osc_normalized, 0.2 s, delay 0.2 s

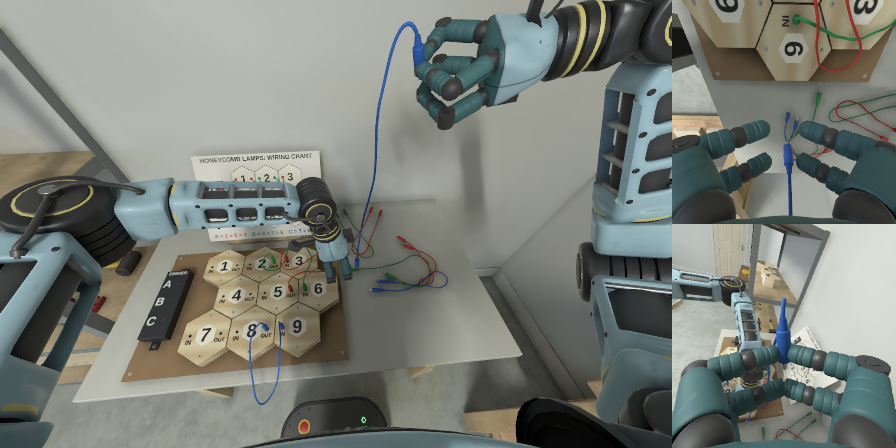R 435 -122 581, 29 91 -29, 93 -20 30, 5, tips 19 -10 107, 19 11 108, -19 5 106, -19 -5 106. L 426 -46 189, 0 -23 -97, 100 0 -1, 24, tips 19 20 109, 19 -20 109, -19 -20 109, -19 20 109. Base. Head -5 48. Camera 133 -8 671, 67 -6 -74, -9 -100 0

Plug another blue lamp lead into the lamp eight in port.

[0.000, 0.000, 0.000, 0.000, 0.000, 0.000, 1.00, 0.000, 0.000, 0.000, 0.000, 0.000, 0.000, 0.000, 0.000, 0.000, 0.000, 0.000, 0.000, 0.006, -0.057, -0.003, -0.006, -0.003, 0.001, 0.73, 0.000, -0.026, -0.001, 0.000, 0.035, -0.001, 0.000, 0.033, -0.001, 0.000, -0.030, -0.001, 0.000, 0.000, 0.000, 0.000, 0.000]
